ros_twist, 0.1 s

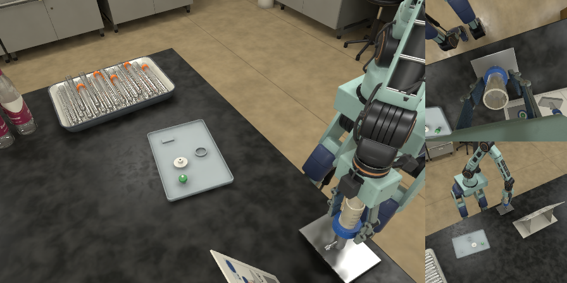R 374 198 120, 0 0 -100, 8 100 0, 67. Base. Camera 812 403 763, -35 -63 -69, -85 53 -5

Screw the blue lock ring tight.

twist: {linear: {x: 0.000, y: 0.000, z: 0.000}, angular: {x: 0.00, y: -0.01, z: 2.05}}
gripper: {position: 0.067}
cmd_vel: {linear: {x: 0.000, y: 0.000}, angular: {z: 0.00}}
